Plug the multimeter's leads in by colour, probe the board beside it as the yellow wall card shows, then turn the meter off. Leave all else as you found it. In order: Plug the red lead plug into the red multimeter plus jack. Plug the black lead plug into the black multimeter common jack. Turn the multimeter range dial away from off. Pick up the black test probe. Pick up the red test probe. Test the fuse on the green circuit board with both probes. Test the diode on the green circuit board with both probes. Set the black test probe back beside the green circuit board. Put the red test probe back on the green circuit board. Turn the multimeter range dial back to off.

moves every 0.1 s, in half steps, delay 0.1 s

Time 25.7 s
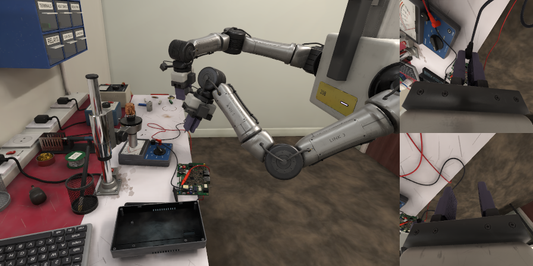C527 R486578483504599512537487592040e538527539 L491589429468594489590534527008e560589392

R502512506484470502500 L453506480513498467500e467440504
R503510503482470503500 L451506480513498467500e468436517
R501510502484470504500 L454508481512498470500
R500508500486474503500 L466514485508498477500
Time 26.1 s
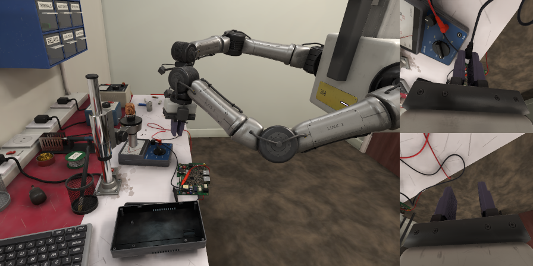C527 R487580483501600501518499598040e540530544 L482591425490599497595510531008e555579393

R501506502488480503500 L479520489505498485500
R503504501 L492516497
hold
R499500498500500500500
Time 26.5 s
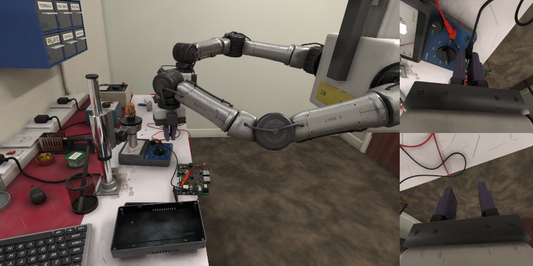C527 R487581484500600495506505600040e541532548 L478594424500600501595500532008e552571396

R499500498 L497500499500500500500
L497500499
hold
hold
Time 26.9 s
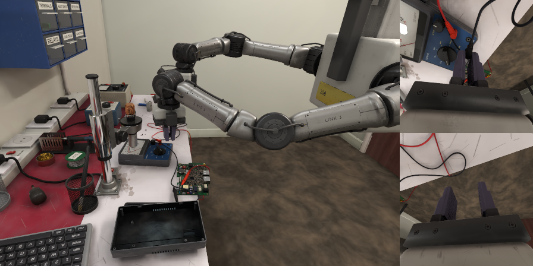C527 R487581483500600495506505600040e541532547 L478594424500600501595500532008e552571396

L501510502
L500520504
L500522504
L499516503
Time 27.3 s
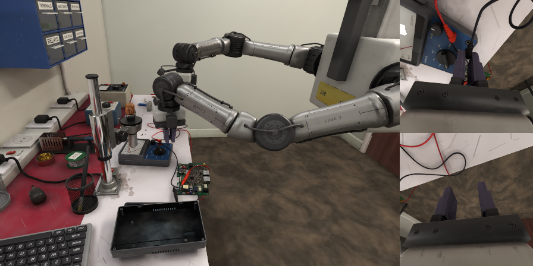C527 R487581483500600495506505600040e541532547 L478597424500600501595500532008e552572397

L500514500
L500514500
L502516499
L502520499
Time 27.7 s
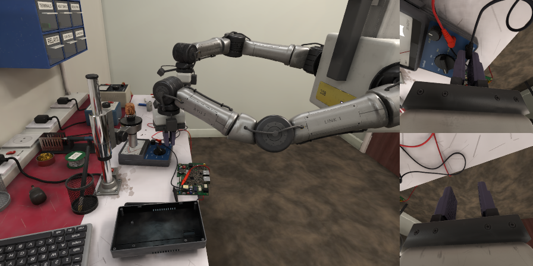C527 R487581483500600495506505600040e541532547 L478599424500600501595500532008e553573397

L504522499
L504524499
L506524500499500498500
hold
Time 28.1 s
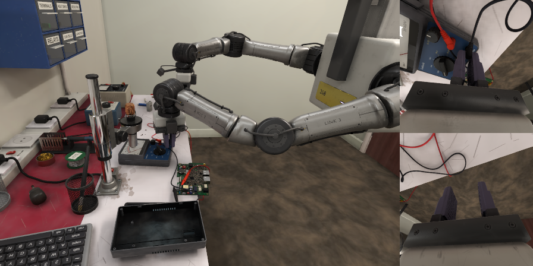C527 R486581483500600495506505600040e541532547 L478601424499600502595500531008e553575397

hold
hold
L504508499499500498510
L502500499499500498504
L500498500
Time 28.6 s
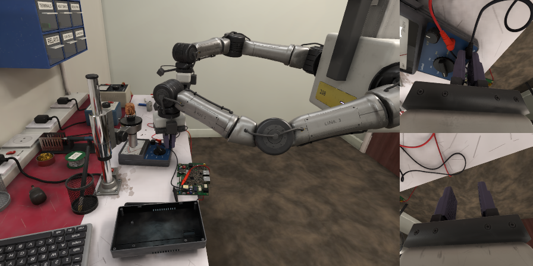C527 R487581484500600495506505600040e541532547 L478601424499600502595500531008e553575397

L500496500497500499500
L500486500
L500476500
L498476505
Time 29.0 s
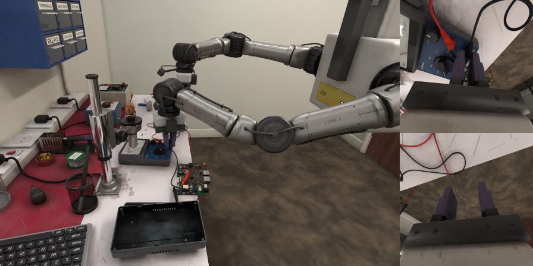C527 R487581483500600495506505600040e541532547 L478598424500600501595500532012e552573397

L498484507
L498492507
hold
L500500500498500501500
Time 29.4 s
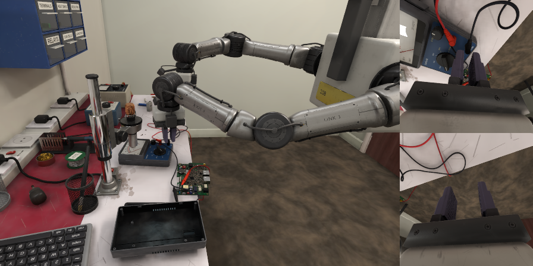C527 R487581484500600495506505600040e541532547 L477596425500600501595500532012e552571398

L499500498498500501487
hold
L500500500
hold
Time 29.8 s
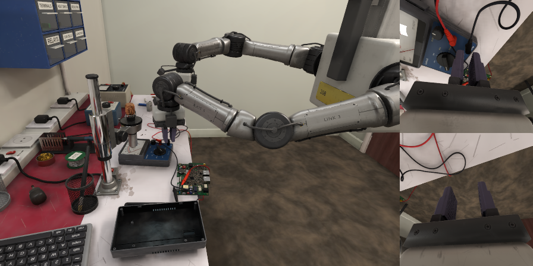C527 R487581483500600495506505600040e541532547 L477596425500600500595500532008e552571398

hold
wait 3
L500502500
L500506500
L500512500
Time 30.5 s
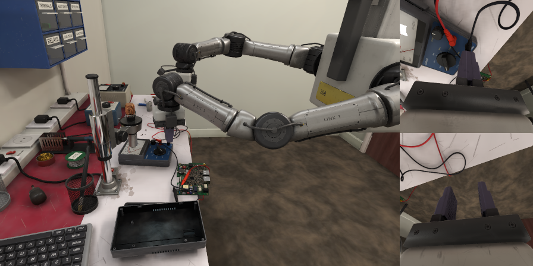C527 R487581483500600495506505600040e541532547 L477596425500600500595500532000e552571398

L502514499
L504516500
L506518500
L507524497
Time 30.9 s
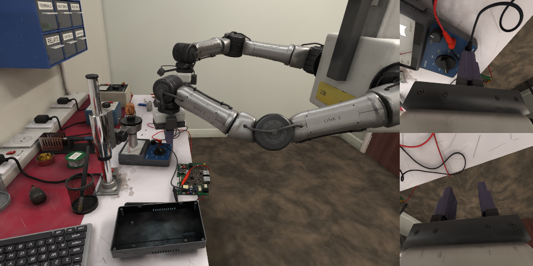C527 R487581483500600495506505600040e541532547 L477598425499600500595501531000e552572398

L510532498
L510534498
L512536497
hold
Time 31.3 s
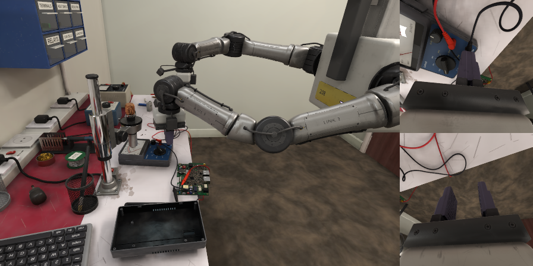C527 R486581483499600495506505600040e541532547 L477598425498600501595502531000e553574398

hold
L507526497
L506516498
L504506499
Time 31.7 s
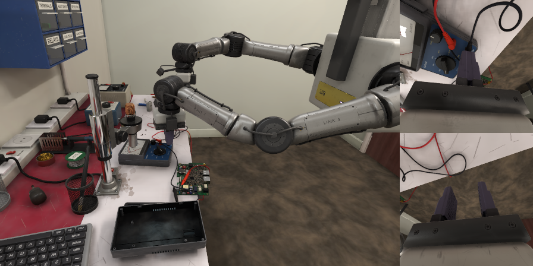C527 R486581483500600495506505600040e541532547 L477598425498600501595501531000e553573398

L502498499
L502496499
L500496500499500498500
hold
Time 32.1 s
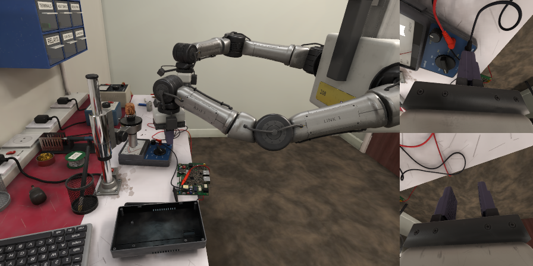C527 R487581483500600495506505600040e541532547 L478598425500600500595500532000e552572399

hold
L499484496501498502530
L496470491499496503500
L483478474498488507500
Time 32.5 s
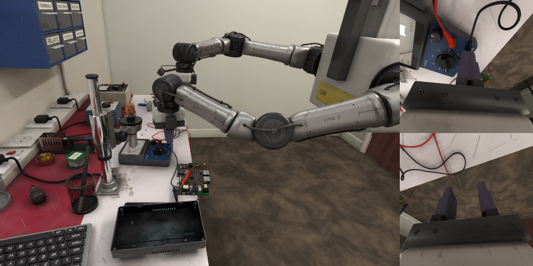C527 R487581484500600495506505600040e541532547 L477596425500600500595500532000e552571398

L473496459499478513500
L474506456499478513500
L481508467497484510500
L489504483498490505500
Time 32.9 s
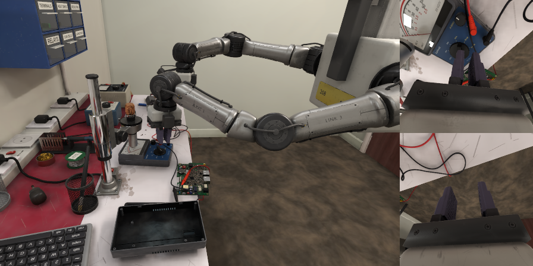C527 R487581483500600495506505600040e541532547 L473594418492600499590508544016e551570395

hold
hold
hold
hold
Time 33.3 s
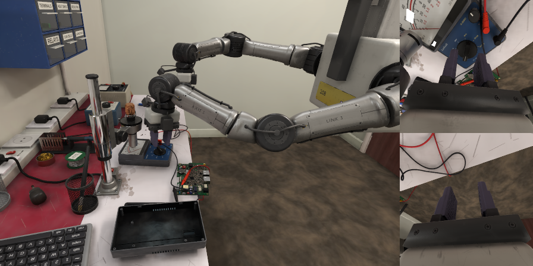C527 R487581484500600495506505600040e541532547 L471594416490599497587510548030e551570394

hold
L500508500500500506487e503512486
L500516500498500511484
L501520497497500510500
L500520500500502506500
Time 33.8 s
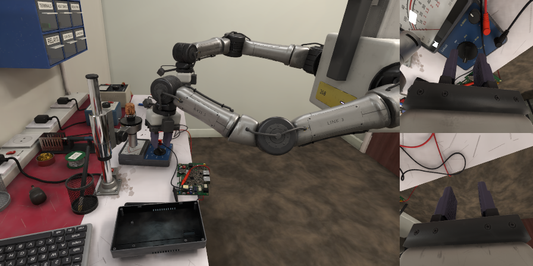C527 R487581483500600495506505600040e541532547 L471597415485599496587515548026e553574392

L497518499
L495516498498502501500
L497510499496516500500
L500504500493536498500
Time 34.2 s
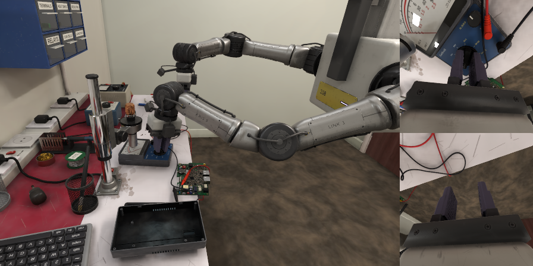C527 R487581483500600495506505600040e541532547 L471600415483598496588517545014e554576391

L500500500490558497500
L500500500488574496500
L500500500486582497500
L500500500486582497500
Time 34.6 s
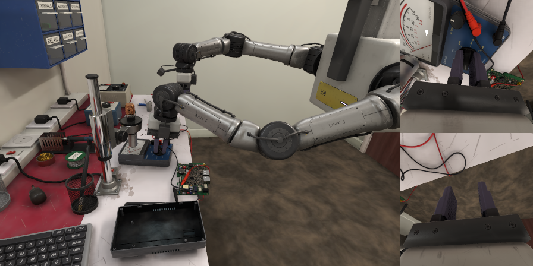C527 R487581483500600495506505600040e541532547 L471600415483598496598517507014e553575390

L502500499486582497500
L502500499486582497500
L500502500486582497500
L500502500485582495500e497484486
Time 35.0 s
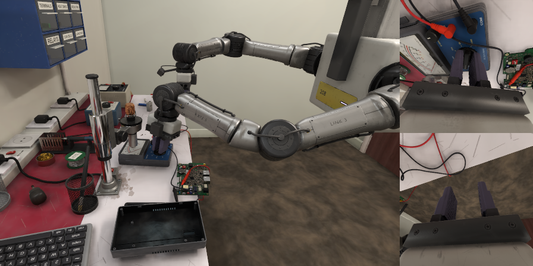C527 R487581484500600495506505600040e541532547 L471600415482598496579512440014e553572386

L502500499485582495500
L502500499486584497500
L500500500486584497500
L500500500486582497500
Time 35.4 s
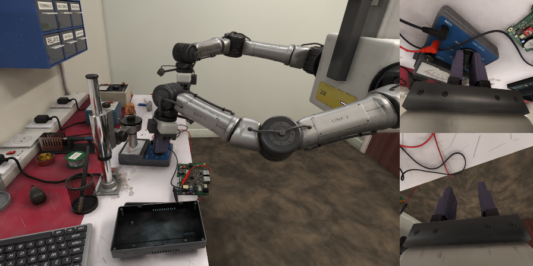C527 R487581483500600495506505600040e541532547 L471600415483598496536503407014e552570384

L500500500486582497500
L500500500486584497500
L500500500486582497500
L500500500486578497500
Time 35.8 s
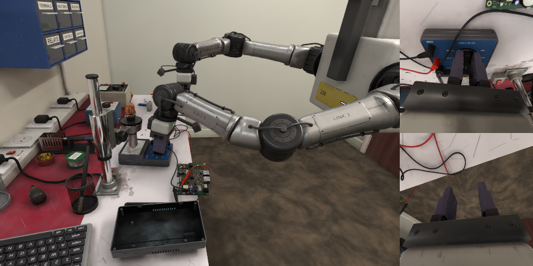C527 R487581483500600495506505600040e541532547 L471600415483598496475492404014e552568382

L500500500488566496500
L500500500492548497500e498488494
L500500500497524499500
L500500500498508501500
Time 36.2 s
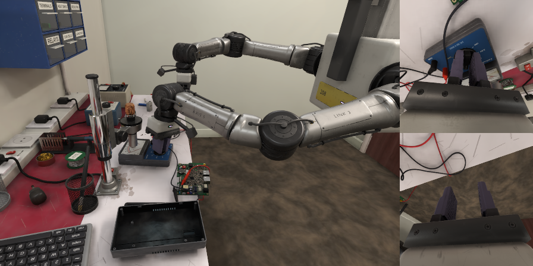C527 R487581483500600495506505600040e541532547 L471600415483599496432486428014e551566381

hold
hold
R500502489498496501500 L504480499502498499510
R501504476494490502500 L508460493502494499526
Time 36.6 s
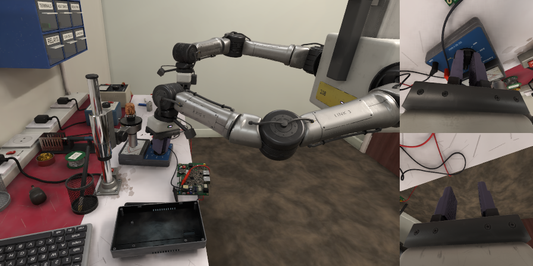C527 R487581483500600495506505600040e541532547 L471600415483598496429485431014e551565380

R501506465491486504500 L510460466506484500500
R503508458491484504500 L515474440511474500500
R503508454491482504500 L518482424513468499500
R504508451490480506500 L516484425513464499500
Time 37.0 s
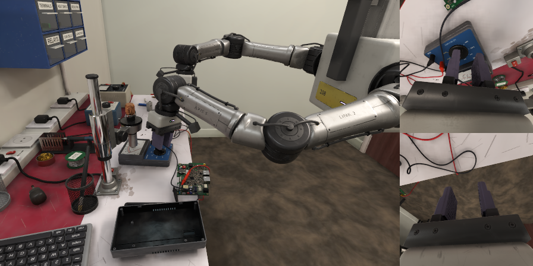C527 R487583475498599489494511599040e539534544 L474593407483599499440489421032e554566370

R501508454488480507500 L513486435514464499500
R501508454490482506500 L512490448514466499500
R501506454490482506500 L510494460514466497500
R503508454490482508500 L509500468514464497500e512508476
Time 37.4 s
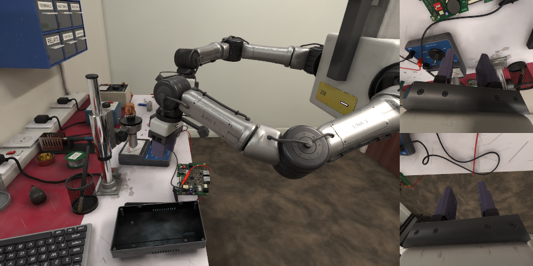C527 R488584466496598481481518597040e538537541 L476590394483598505460498408040e557568362

R503508454490482508500 L506502478514464497500e510506481
R503508454490482508500 L507504484513466495500
R501508454488482509500 L506504489513466495500
R501508454490482508500 L506506489513466495500
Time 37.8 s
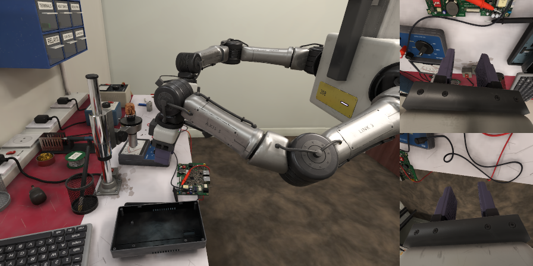C527 R489586456494596473466523591040e537539537 L478590389484598511486509401040e559569358

R501506454490482508500 L506506487515466494500
R503506452489482511500 L506504487514466492500
R503508454489482511500e497508482 L506504489512464493500
R503508454491482510500 L505506490512464493500
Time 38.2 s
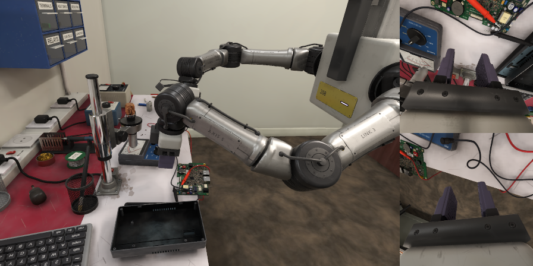C527 R489588444491593464451528582040e535543531 L480591386485597518517520403040e562573357

R501506454491482510500 L505506490514466492500
R501510454491484510500 L506506487513466490500
R503506454490484513500 L506502487512466491500
R503506454490484513500 L506504489512466491500
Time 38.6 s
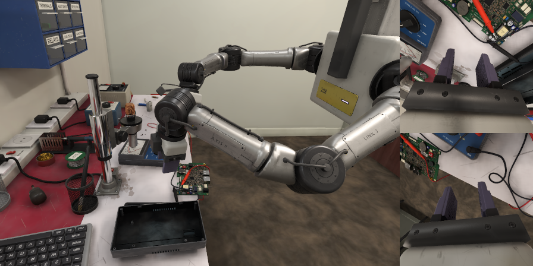C527 R490589436490590457440529574040e535545526 L481592384486596523540527412040e563574356

R503508454492482512500 L506506489513468490500
R501508454492484512500 L506504489513468490500
R503506454490484513500 L504504488513466489500
R503506454491484514500 L504504488513466489500
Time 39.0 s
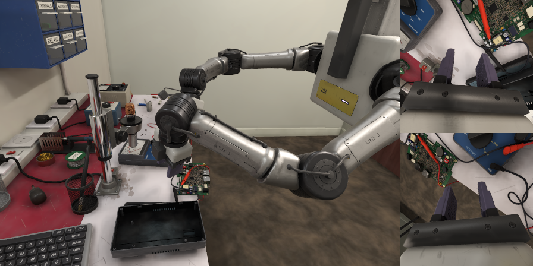C527 R490591425488586450428527564040e534548521 L482593381486595529562531428040e565577355

R501506454492484514500 L506504489513468489500
R501506454492484514500 L506504489512468487500
R503506454491486514500 L506506487512466487500
R501508454491486514500 L506504487514466486500e504516494
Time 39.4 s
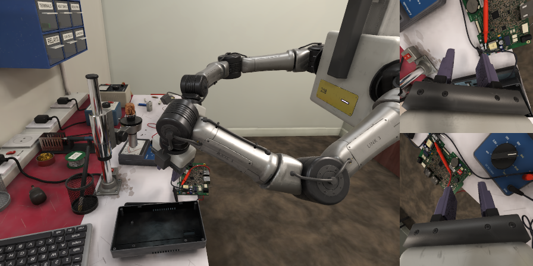C527 R491592415486581443418523552040e534551514 L483594379487593534581530449040e566579355

R503508454491486514500e500514472 L506504489513468484500
R503506454492486514500 L506504489511468485500
R501502454491486516500 L504502488511468485500
R502508456491486516500 L504506488513470484500
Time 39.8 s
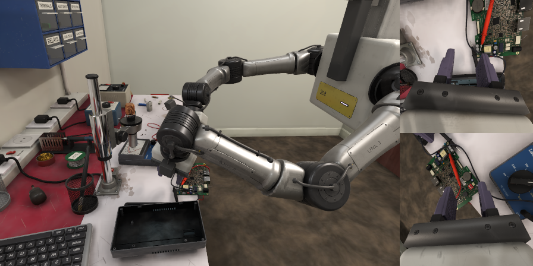C527 R492593405484575436411517542040e535554508 L485595376488591540594524475040e567582354

R504508455491486516500 L506506489513470484500
R503506454493486516500 L506504489511468483500
R502506456493488516500 L506504489511468483500
R501504459493490516500 L506504489512470482500
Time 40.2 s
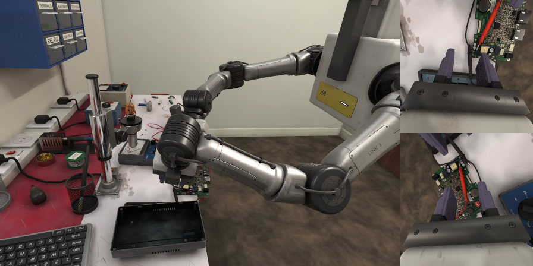C527 R492595395483569430405508531040e536558501 L486596373489588546599513500040e568583354

R503506469494492513500 L505504490511476485500
R502504478497494508500 L503502492508482488500
R500502489 L503502497503488492500
hold
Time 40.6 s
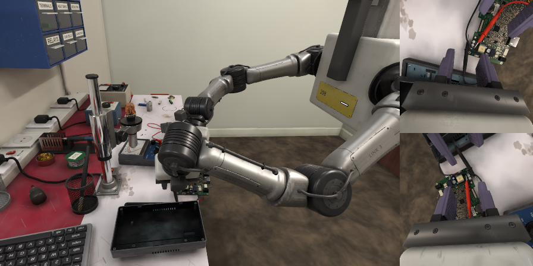C527 R493596387482565426403500524040e537560495 L487597371490586551598500520040e569585354

R500500500498500501500 L498500501
hold
hold
R501516502500502500474 L503516501501502502474
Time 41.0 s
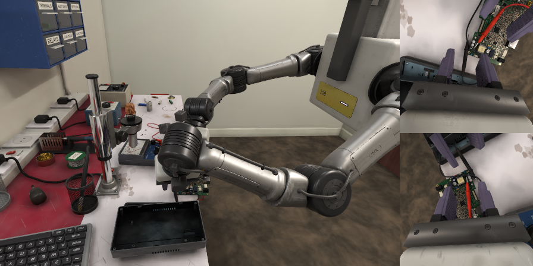C527 R493596387482564425403500524040e537561495 L487597371489586550598500521040e568585354

R503532501502504499500 L503532501
R503534503 L503534503500502500500
R503524501500502500500 L501524502
R500520500 L500518500
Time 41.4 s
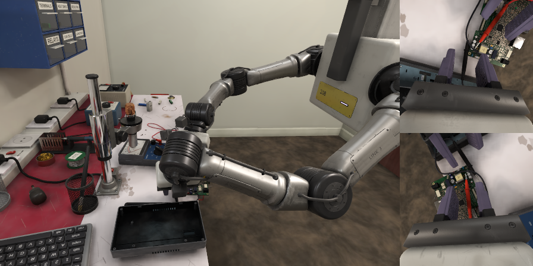C527 R493602387480565426403500526024e538564495 L487602371490586551598500520029e570587355

R498516501 L500516500
R500510500 L500512500
L500504500
hold
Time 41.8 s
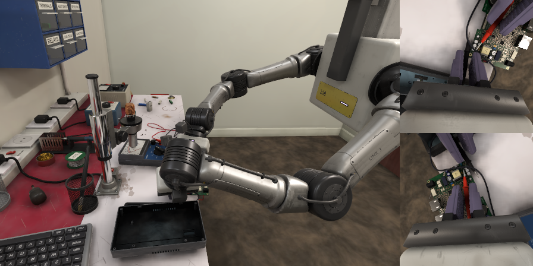C527 R493604388480564426404500526014e538565495 L487606371490586551598500520014e570588355

R500500500500500500486 L499498498500500500486
R500500500
L500500500
hold
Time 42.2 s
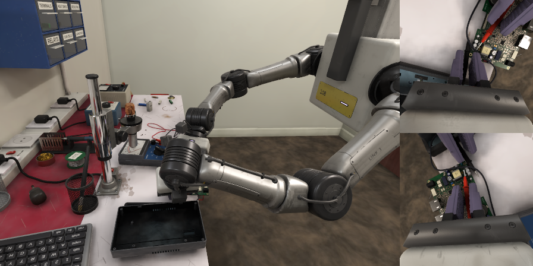C527 R493604388480564426404500526014e538565495 L487605371490586551598500520014e570588355

hold
hold
hold
hold
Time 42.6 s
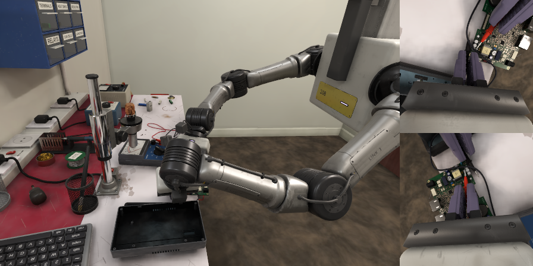C527 R493604388480564426404500526007e538565495 L487605371490586551598500520007e570588355

R500482500 L503484486493500498500
R500464500501498502500 L506468472487502499500
R497460503504494509500 L504464473488510507500
R497466508508488516500 L503472481491520514500
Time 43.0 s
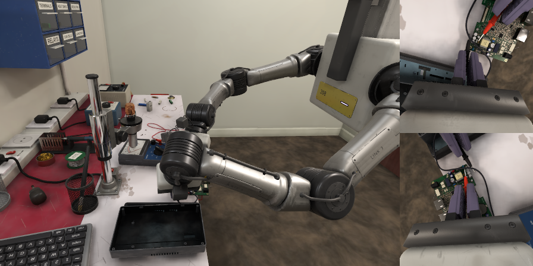C527 R493599388479565426403497524007e537561496 L488600367490589545599503516007e570585352

R496478512511484522500 L505484491492524518500
R497484514511482523500 L504492499494528522500
R497488514514482525500 L503496501496528523500
R496486512514480525500 L503494501496528523500
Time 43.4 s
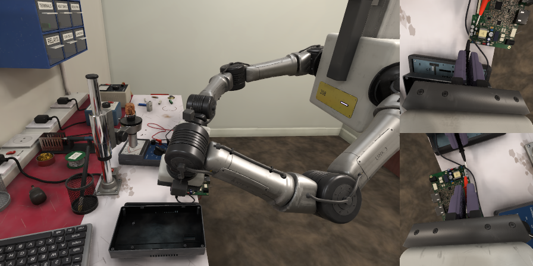C527 R492595391477567430403478511007e536557498 L489597366484589543598519496007e572586350

R496486512513480523500 L503494501496528523500
R496488512513480523500 L503494501494528522500
R497490510514480525500 L501494502494528522500
R498492505513480523500 L501496502494528522500
